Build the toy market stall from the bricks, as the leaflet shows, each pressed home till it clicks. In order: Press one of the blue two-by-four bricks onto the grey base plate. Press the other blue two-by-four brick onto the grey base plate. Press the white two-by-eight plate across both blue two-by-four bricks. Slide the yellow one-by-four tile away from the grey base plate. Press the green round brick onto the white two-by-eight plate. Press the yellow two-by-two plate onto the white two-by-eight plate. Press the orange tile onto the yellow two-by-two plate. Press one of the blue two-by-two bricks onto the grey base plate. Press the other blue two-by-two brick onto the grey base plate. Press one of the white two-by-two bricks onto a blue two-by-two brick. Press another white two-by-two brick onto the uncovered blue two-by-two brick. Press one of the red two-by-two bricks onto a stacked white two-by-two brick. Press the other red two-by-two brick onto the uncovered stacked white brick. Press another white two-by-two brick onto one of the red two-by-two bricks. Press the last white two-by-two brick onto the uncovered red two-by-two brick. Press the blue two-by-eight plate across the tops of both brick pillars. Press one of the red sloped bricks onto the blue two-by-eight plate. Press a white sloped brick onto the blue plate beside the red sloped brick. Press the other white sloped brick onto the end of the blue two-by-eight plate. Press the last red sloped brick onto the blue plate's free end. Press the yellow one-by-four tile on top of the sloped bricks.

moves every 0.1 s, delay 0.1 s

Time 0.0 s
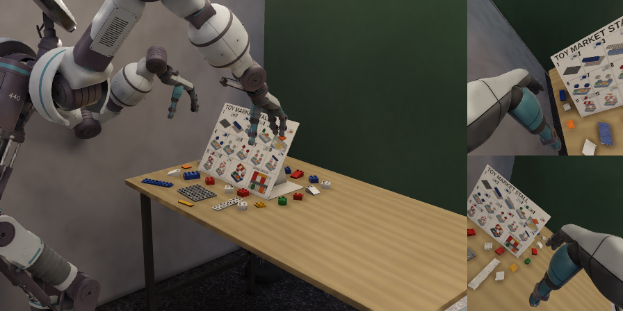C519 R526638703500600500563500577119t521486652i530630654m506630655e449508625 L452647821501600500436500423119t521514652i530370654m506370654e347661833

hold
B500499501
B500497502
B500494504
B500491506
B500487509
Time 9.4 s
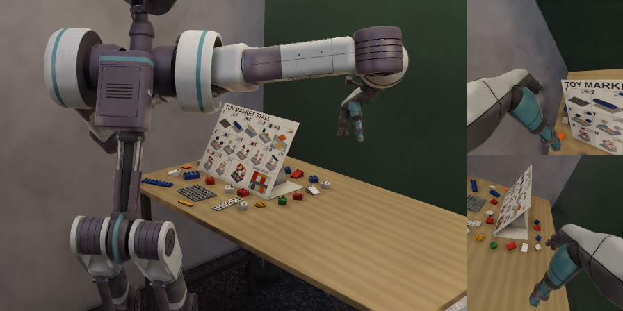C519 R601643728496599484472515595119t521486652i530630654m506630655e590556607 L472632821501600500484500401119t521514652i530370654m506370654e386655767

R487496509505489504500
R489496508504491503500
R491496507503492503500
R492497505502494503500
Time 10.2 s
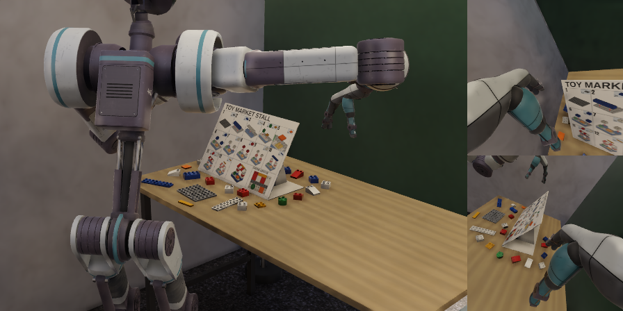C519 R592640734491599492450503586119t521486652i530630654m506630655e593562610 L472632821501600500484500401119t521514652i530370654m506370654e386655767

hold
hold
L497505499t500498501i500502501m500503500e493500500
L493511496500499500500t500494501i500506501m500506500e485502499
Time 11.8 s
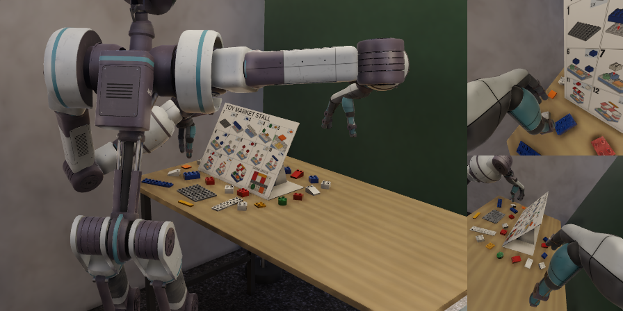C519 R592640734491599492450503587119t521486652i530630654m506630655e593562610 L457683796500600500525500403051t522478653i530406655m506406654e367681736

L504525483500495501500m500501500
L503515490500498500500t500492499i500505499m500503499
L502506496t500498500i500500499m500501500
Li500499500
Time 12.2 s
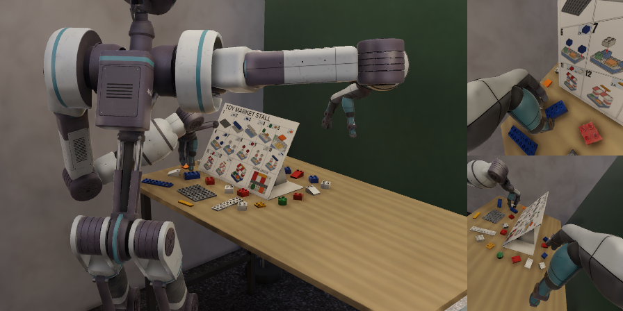C519 R592640734491599492450503586119t521486652i530630654m506630655e593562610 L458693790500600500531500405043t522474653i530411654m506409654e368685727

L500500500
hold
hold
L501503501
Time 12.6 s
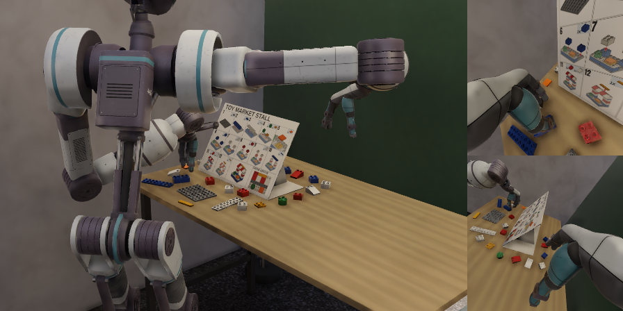C519 R592640734491599492450503586119t521486652i530630654m506630655e593562610 L458693790500600500531500405046t522475653i530409655m506409654e368685726

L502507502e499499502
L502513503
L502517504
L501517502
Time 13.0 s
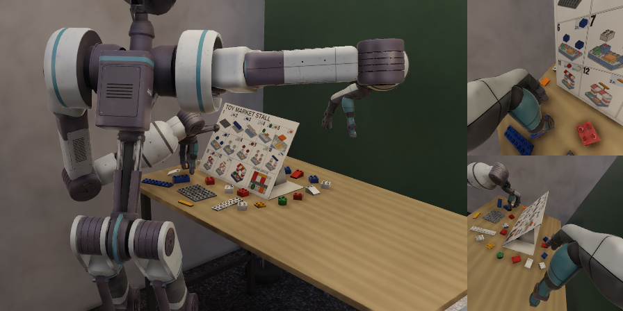C519 R592640734491599492450503586119t521486652i530630654m506630655e593562610 L459697791500600500531500405046t522475653i530409655m506409654e368685726

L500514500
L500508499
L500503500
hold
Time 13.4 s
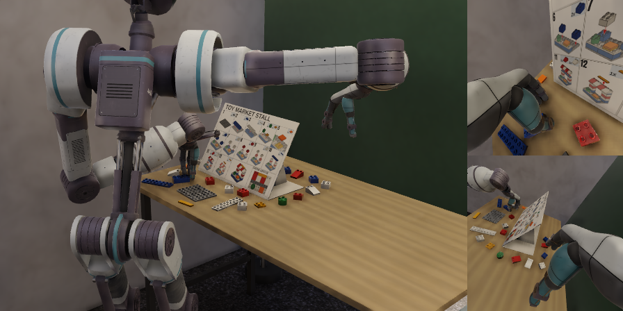C519 R592640734491599492450503586119t521486652i530630654m506630655e593562610 L459701791500600500531500405046t522475653i530409655m506409654e367686724

hold
L500496500
L499491499
L498484496
L496480494e500497506
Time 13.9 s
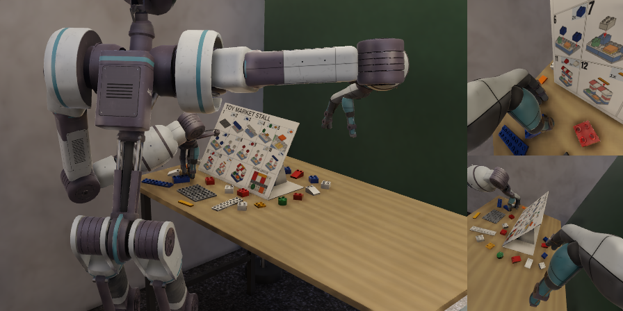C519 R592640734491599492450503586119t521486652i530630654m506630655e593562610 L459700791500600500531500405046t522475653i530409655m506409654e367686724

L497482495e500497507
L497489496
L499495498
hold
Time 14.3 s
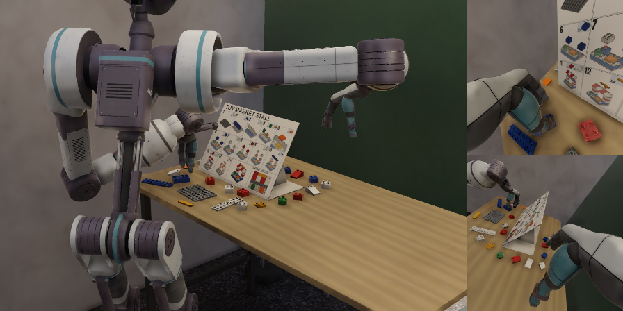C519 R592640734491599492450503586119t521486652i530630654m506630655e593562610 L458693789500600500531500405046t522475653i530409655m506409654e367685726

L500500500
hold
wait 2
L497496499e501501497
L493492497e500503493
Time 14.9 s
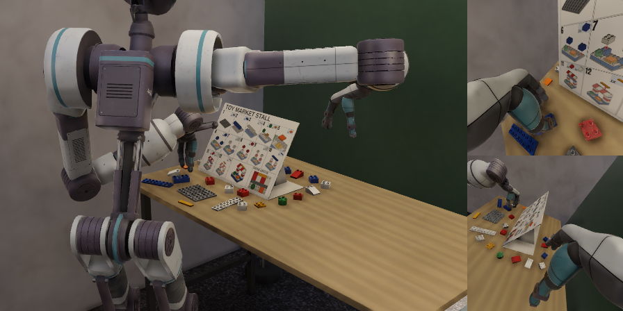C519 R592640734491599492450503586119t521486652i530630654m506630655e593562610 L458692789500600500531500405046t522475653i530409655m506409654e367685726

L482491496e492503490
L470494497e479503487
L459505500e464501483
L453516502e455498480
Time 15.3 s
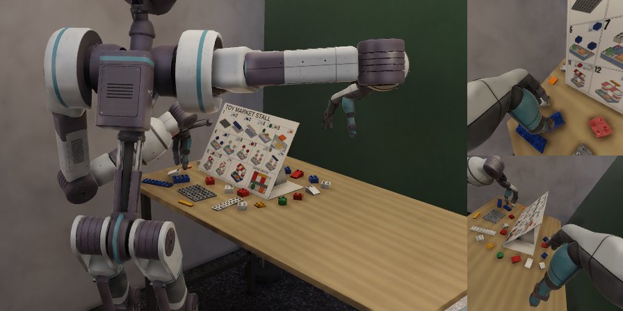C519 R593640734491599492450503586119t521486652i530630654m506630655e593562610 L451689787500600500531500405046t522475653i530409655m506409654e363687722

L452519506e452495481
L460514509500499500500e462494487
L491496508e494497504
L524481505e528501519
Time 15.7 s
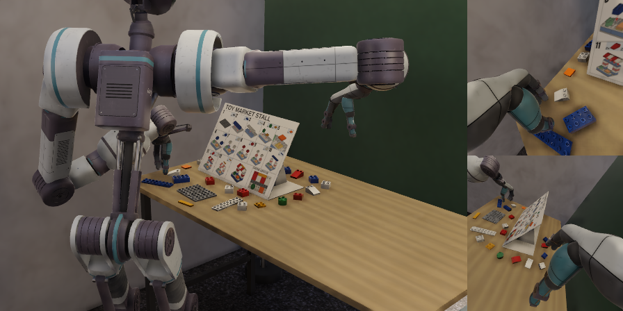C519 R592640734491599492450503587119t521486652i530630654m506630655e593562610 L432696790500600500531500405046t522475653i530409655m506409654e345685715

L547481498e547503522
L553492490e549505514
L549501481e549510497
L539504475e545514479
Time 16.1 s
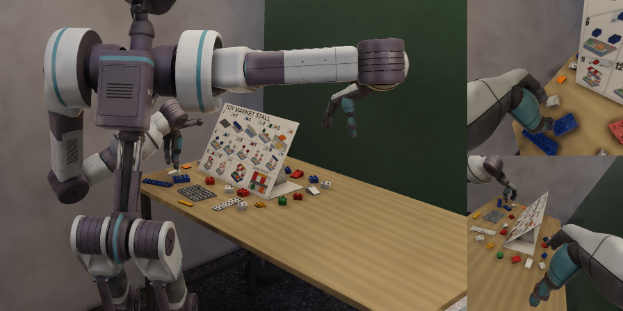C519 R593640734491599491450503586119t521486652i530630654m506630655e593562610 L447690789500600500532500405046t522475653i530409655m506409654e360686722

R499499499 L512504475e519513471
L485502480e490507475
L476501488
L483500494
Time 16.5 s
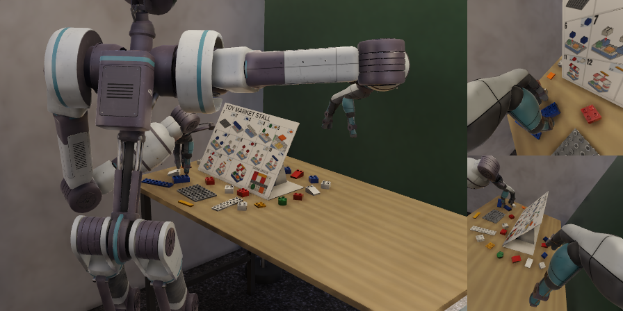C519 R593641734491599492450503586119t521486652i530630654m506630655e593562610 L453691779500600500532500405046t522475653i530409655m506409654e368691712

L492501497
hold
hold
hold
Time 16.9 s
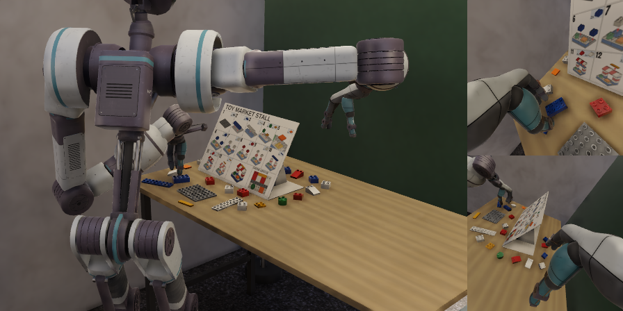C519 R592640734491599492450503587119t521486652i530630654m506630655e593562610 L448691778500600500532500405046t522475653i530409655m506409654e364691710

hold
L502501505
L504505509
L507513512
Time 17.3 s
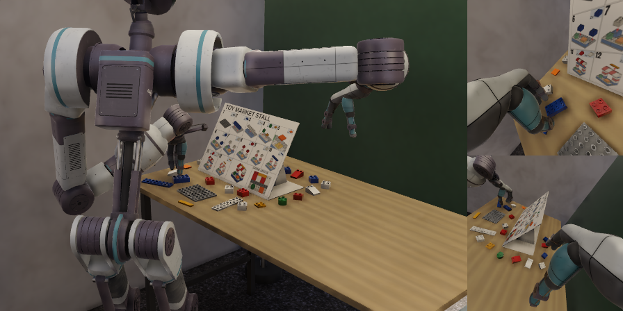C519 R592640734491599492450503586119t521486652i530630654m506630655e593562610 L449692778500600500532500405046t522475653i530409655m506409654e364691710

L508520512
L505522508
L501519503
L499511500
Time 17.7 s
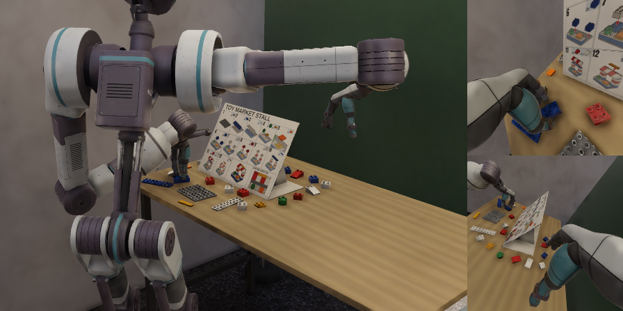C519 R592640734491599492450503586119t521486652i530630654m506630655e593562610 L452699783500600499532500405046t522475653i530409655m506409654e366691710

hold
hold
hold
hold
L500502500
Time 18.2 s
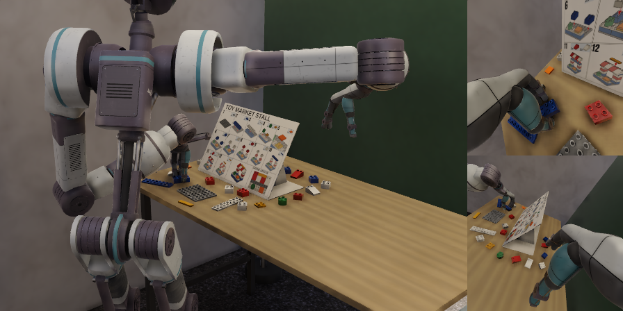C519 R592640734491599492450503586119t521486652i530630654m506630655e593562610 L451702783500600500532500405046t522475653i530409655m506409654e365692708

L500504500
L500505500
L500505500e497499501
L500506500
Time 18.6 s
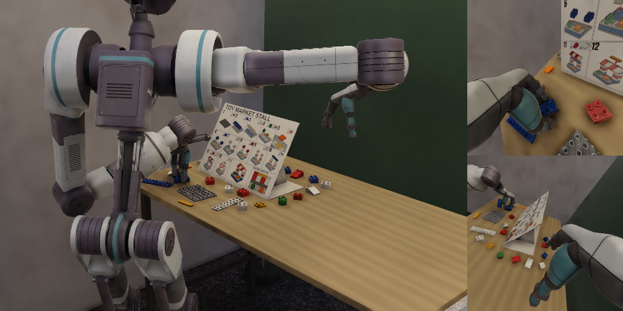C519 R592640734491599492450503586119t521486652i530630654m506630655e593562610 L451703783500600500532500405046t522475653i530409655m506409654e364692708

L500500500
hold
hold
hold
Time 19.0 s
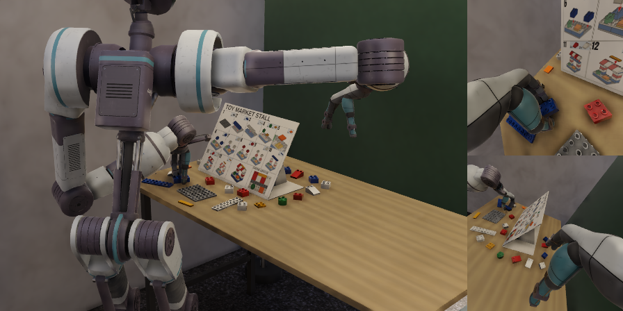C519 R592640734491599492450503586119t521486652i530630654m506630655e593562610 L451703783500600500532500405046t522476653i530409655m506409654e364692708

Li500499500
hold
L501499500
L501496499
L501495499t500497500i500502500m500503500
L501497499t500494500i500505500m500505500
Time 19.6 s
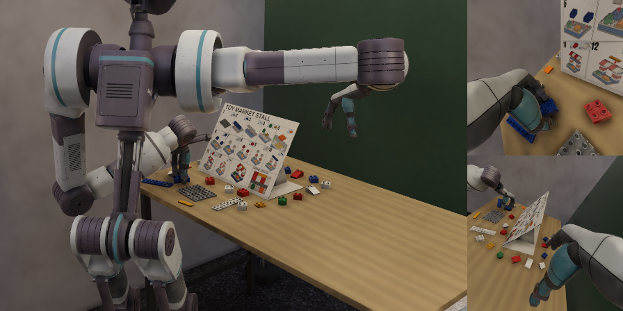C519 R592640734491599492450503586119t521486652i530630654m506630655e593562610 L452702783500600500532500405046t522476653i530409654m506409654e364692708

Lm500505500
Lt500495500i500505500m500505500
Lt500496500i500505500m500505500
Lt500496500i500505500m500505500
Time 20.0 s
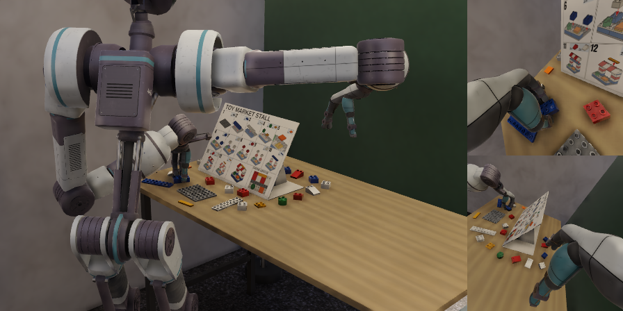C519 R592640734491599492450503586119t521486652i530630654m506630655e593562610 L452702782500600500532500405035t522470653i530414654m506415654e365692709

Lt499495500i500505500m500505500
Lt499500500i501500500m499500500
Lt500492498i500504499m500502499
L500500500t502482495i500510497m500505498
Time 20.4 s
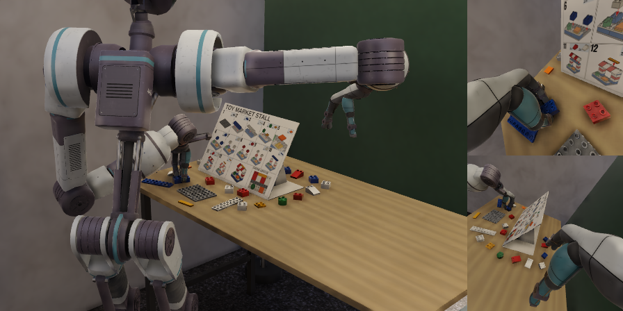C519 R592640734491599492450503586119t521486652i530630654m506630655e593562610 L452702782500600500532500405029t522468654i530418655m506419655e365692709

Lt503474492i499516495m501508497
Lm500509497
Li500517495m500510497
hold
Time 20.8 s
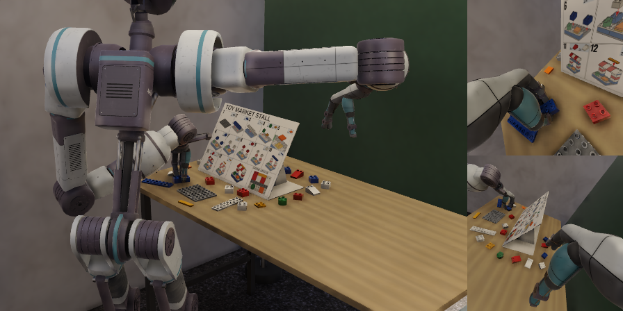C519 R592640734491599492450503586119t521486652i530630654m506630655e593562610 L452702782500600500532500405026t522465653i529418654m506419654e365692709

hold
L500494500
L500488499500501500500
L502483497500506500500
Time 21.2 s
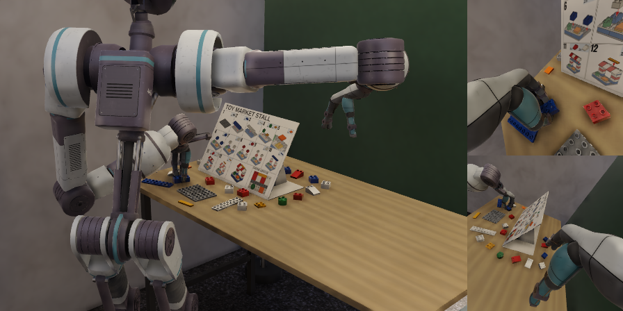C519 R592640734491599492450503586119t521486652i530630654m506630655e593562610 L452701782500600500532500405026t522465653i530419654m505419655e365692709

L504482495500512500500
L508482490500516500500
L511485485499519500500
L514490482499520500500
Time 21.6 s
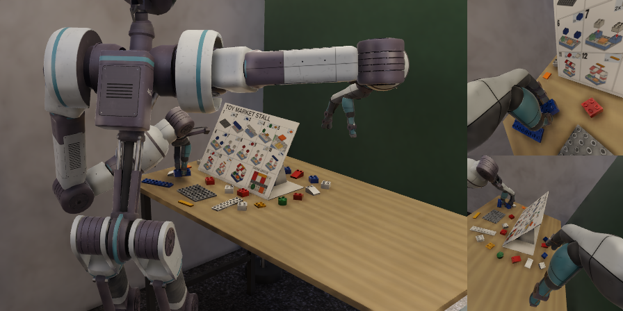C519 R592640734491599492450503586119t521486652i530630654m506630655e593562610 L454693780500600500517500401026t522465653i530419654m505419655e363690712

L515494481500520500500
L516497480500520500500
L515499480499520500500e488496505
L515500480499519499500e488496506
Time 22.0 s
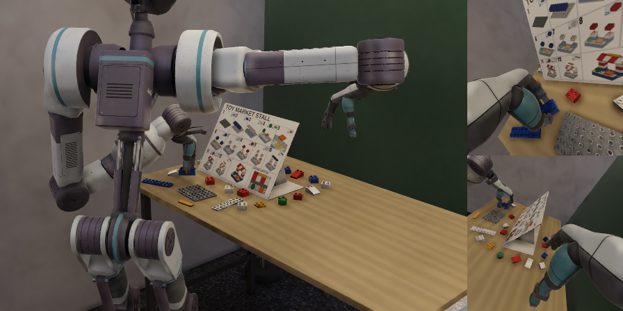C519 R592640734491599492450503586119t521486652i530630654m506630655e593562610 L460690772499600500488500401026t522465653i530419654m505419655e359689714

L516501480499519499500e489496505
L516502480499520499500e490496505
L516502480500520499500e491496506
L516503479500520499500e492496506
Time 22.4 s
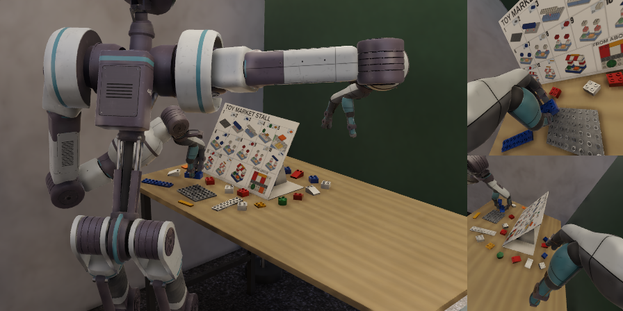C519 R592640734491599492450503586119t521486652i530630654m506630655e593562610 L467690763499600500460500408026t522465653i530419654m505419655e355687716

L516503479499520499500
L515503480499520499500
L515505481499519500500
L514506483499518500500
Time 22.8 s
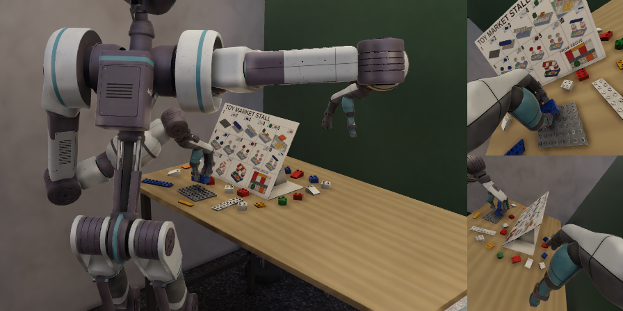C519 R592640734491599492450503586119t521486652i530630654m506630655e593562610 L473692754499600501435500424026t522465653i530419654m505419655e352686719

L512507485499515499500
L508509490499510499500
L505510494
L502507498
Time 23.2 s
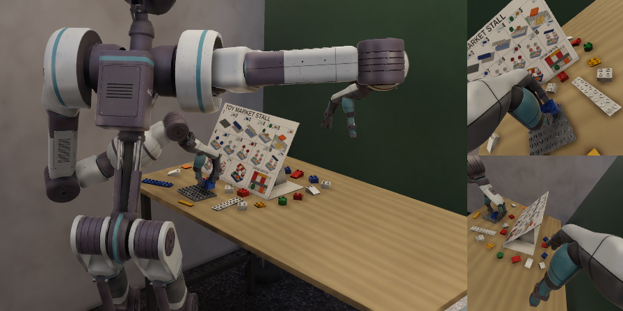C519 R592640734491599492450503586119t521486652i530630654m506630655e593562610 L478694748499600501421500439026t522465653i530419654m505419655e352684722

hold
hold
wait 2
L500500500500501500500
hold
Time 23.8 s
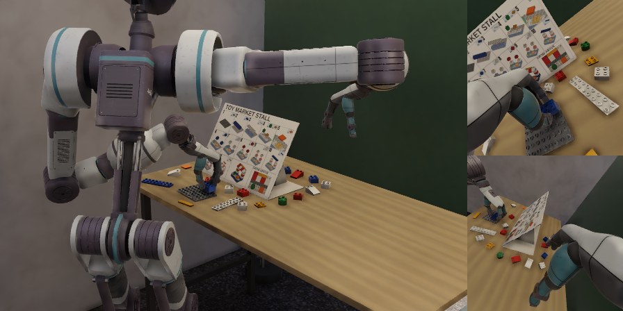C519 R592640734491599492450503586119t521486652i530630654m506630655e593562610 L479696748500600500420500440026t522465653i530419654m505419655e351685721

hold
L502503501501502499500
L503505501503504499500
L503506501502504499500
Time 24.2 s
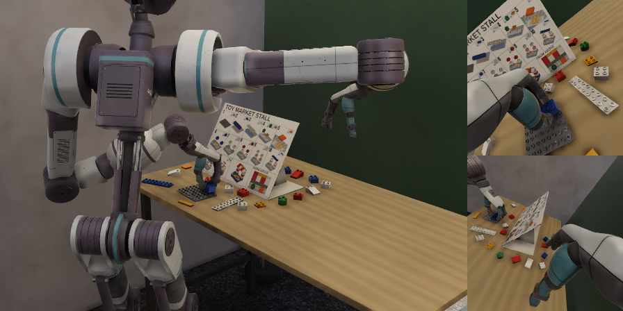C519 R592640734491599492450503586119t521486652i530630654m506630655e593562610 L479697748500600501419500441026t522465653i530419654m505419655e351684721

L501505500i499517495m501510496
L501504500e497499502
L500504500
L500505500
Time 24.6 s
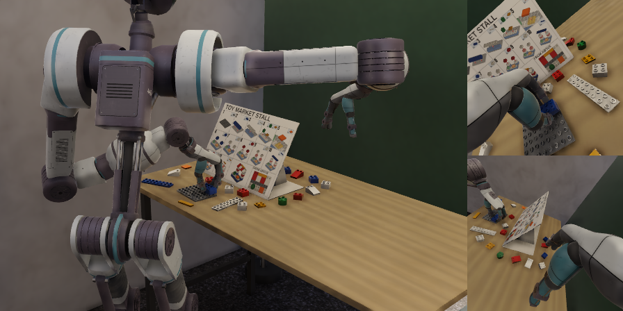C519 R592640734491599492450503586119t521486652i530630654m506630655e593562610 L480699748501600502417502444026t522465653i530419654m506419654e349684722

L500506499
L500508500
L500511500
L500513500
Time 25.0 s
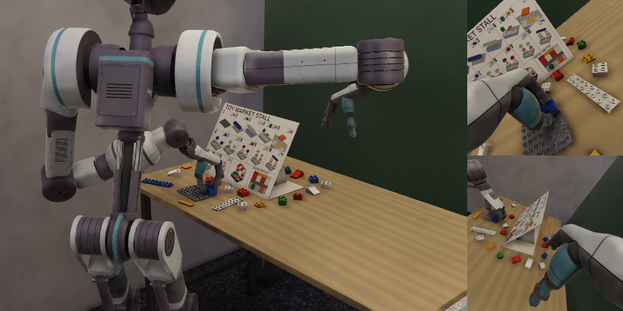C519 R592640734491599492450503586119t521486652i530630654m506630655e593562610 L480700748501600503417503444025t522465653i530419654m506420654e349684721

L499514500
Lt502474492i500515495m500507498
hold
hold
L499516500
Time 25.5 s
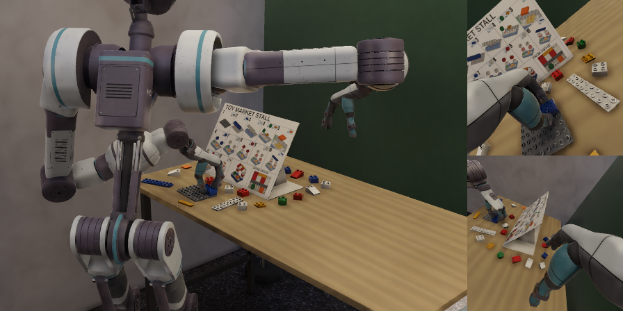C519 R592640734491599492450503586119t521486652i530630654m506630655e593562610 L480700748502600503417503444025t522465653i530419654m506420654e349684721

L499518500
L499521500
L499523501
hold
L499523501
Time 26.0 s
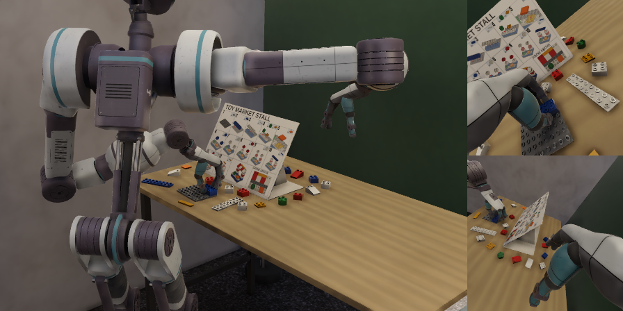C519 R592640734491599492450503586119t521486652i530630654m506630655e593562610 L480700748501600502417502444025t522465652i530419654m506419654e349684721

hold
hold
L499512500
L499503500t502481495i500512497m500506498
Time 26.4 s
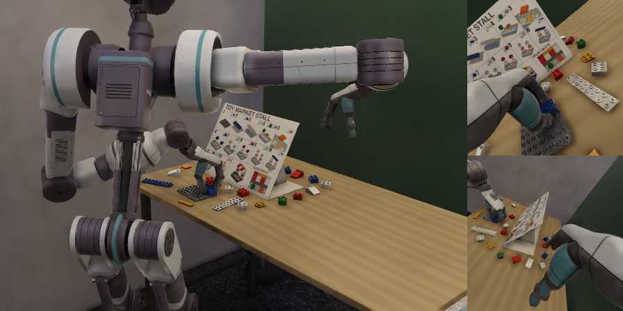C519 R592640734491599492450503586119t521486652i530630654m506630655e593562610 L480701748501600501417501444025t522465652i530418654m506419654e349684721

L500501500t500494499i500505499m500503499
Lt500501500i499500500m500500499
L499502500i500499500m500499500
Li500499500m500499500
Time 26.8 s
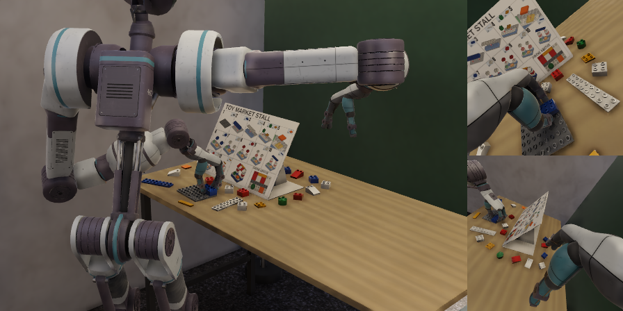C519 R592640734491599492450503586119t521486652i530630654m506630655e593562610 L480700748501600502417502444028t522466653i530418654m505419654e349684721

Lt500500499i500499500m500499500
Lt500502500i500498500m500498500
Lt500502500m500498500
L500500500
Lm500498500
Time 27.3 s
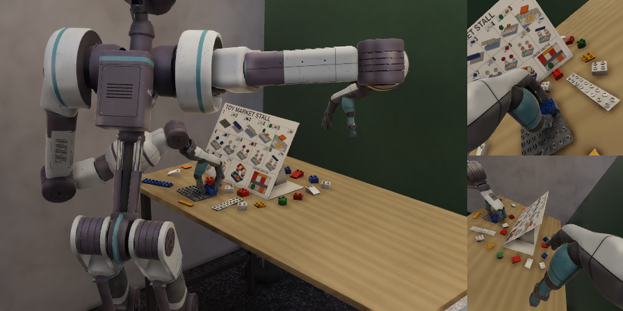C519 R592640734491599492450503586119t521486652i530630654m506630655e593562610 L480701748501600502417502444033t522469652i529415654m505416654e349684721

L500498500t500501500i500499500
L500488500
L500479500t500500501i500501500m500501500
L500483499t500497501i500504500m500504500e505497509
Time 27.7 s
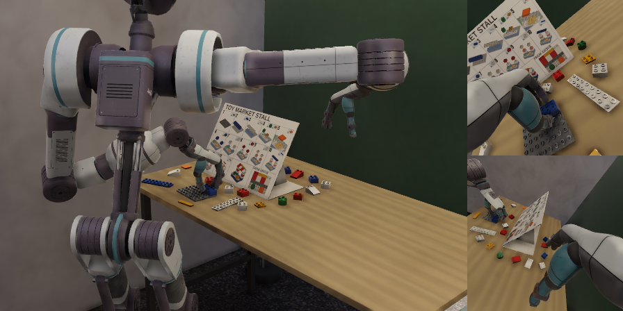C519 R592640734491599492450503586119t521486652i530630654m506630655e593562610 L480697748501600502417502444035t522469652i529414654m505414654e349684721

hold
L499500499t500495500i500504500m500504500
L499501499499500501500t500495500i500504500m500504500
Li500504500m500504500
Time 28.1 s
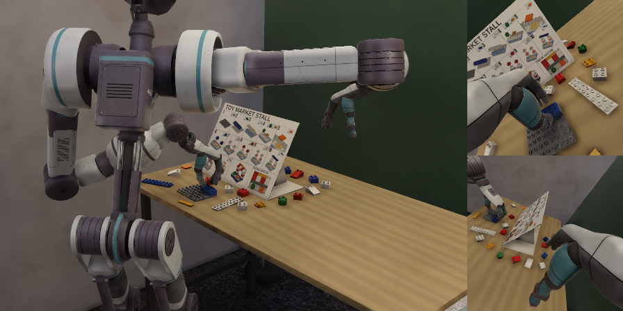C519 R592640734491599492450503586119t521486652i530630654m506630655e593562610 L479694748501600502417502444026t522465653i529419654m505419654e350683724

Lt500496500i500504500m500504500
Lt500496500i500504500m500504500
L500501500499500500500t500496500i500504500m500504500
Lt499496500i500505500m500504500
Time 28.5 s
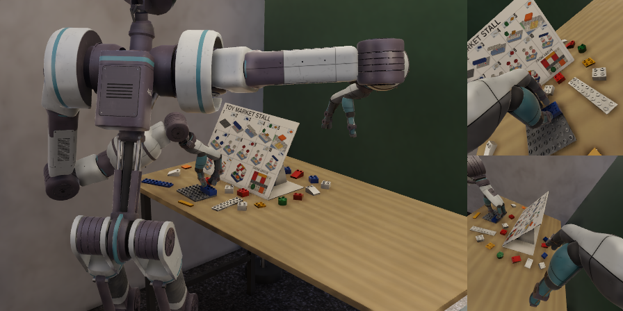C519 R592640734491599492450503586119t521486652i530630654m506630655e593562610 L479694748500600502417501444017t522461653i529423654m505423654e351683724

Lt499496500i500505500m500504500
Lt500495500i500505500m500505500
L500501500t500495500i500505500m500505500
L500503500499500500500t500495500i500505500m500505500
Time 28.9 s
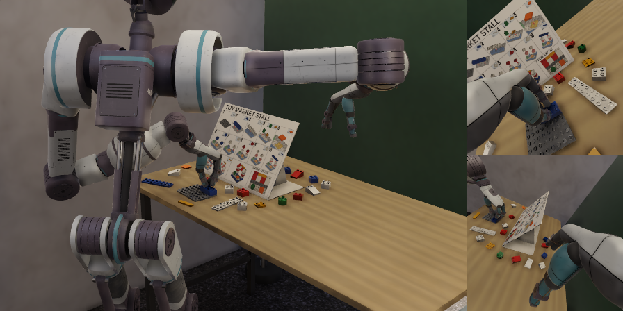C519 R592640734491599492450503586119t521486652i530630654m506630655e593562610 L479695748500600501417501444005t521455653i529430655m505429654e351683724

L500506500t500495500i500505500m500505500
L500507500t500499500i500501500m501500500
L500509500t501493497i500505498m500502499
L499511500500500501500t502483494i500511496m500505498
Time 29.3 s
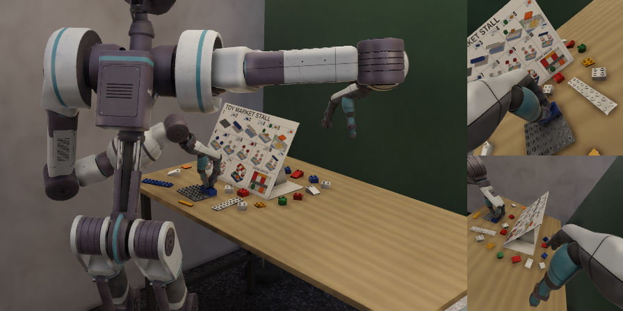C519 R592640734491599492450503586119t521486652i530630654m506630655e593562610 L480696748501600500417501444000t521451654i529435654m506434654e350683723

L499514499t502481493i500512495m500506498
L498516499t503475490i499516493m501506497
L498518499t503474490
L498518500
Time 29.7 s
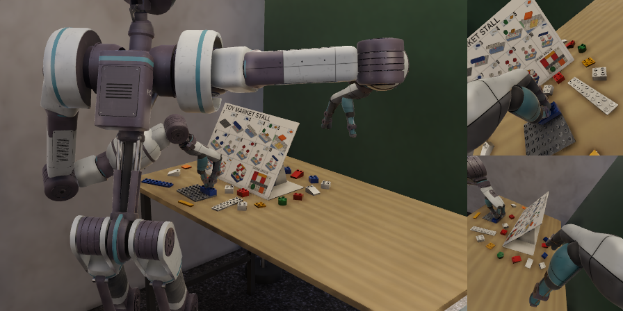C519 R592640734491599492450503586119t521486652i530630654m506630655e593562610 L480696748502600501417502444000t520450653i528437653m506440652e350684723

hold
hold
hold
L497508501
L497500501t505475490
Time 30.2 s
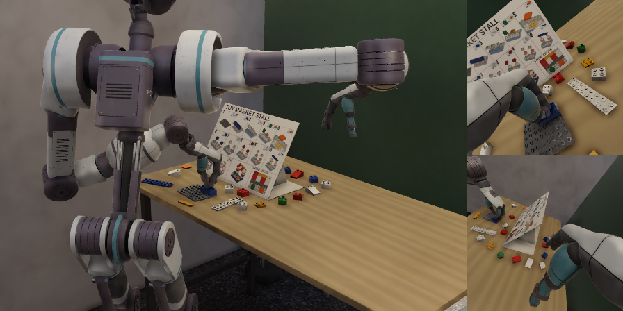C519 R592640734491599492450503586119t521486652i530630654m506630655e593562610 L480696747502600501417502444000t519450653i527438653m506439652e350684723

L494495500t503488495i502506497m500495501
L489491499t502510500i501488501m499484503
L480485498500502500500t502521501i501473502m499478503
L469480499500506500500t501526501i501479501m500477501
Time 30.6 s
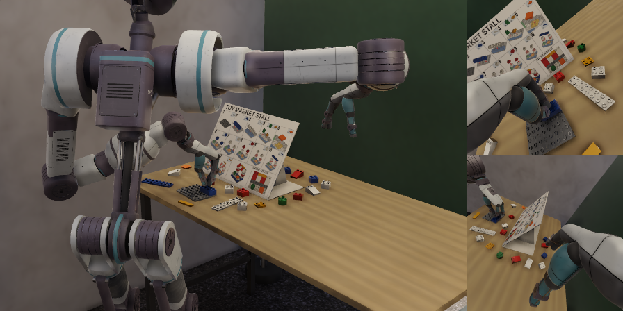C519 R592640734491599492450503586119t521486652i530630654m506630655e593562610 L477694747500600500417500444002t521452652i529430654m506428654e349683723

L458479503500511501500t500519501i501485500e454475515
L451480508500515501500m500492500e442465517
L447482511499517500500e436458514
L446484512499517500500e434454510
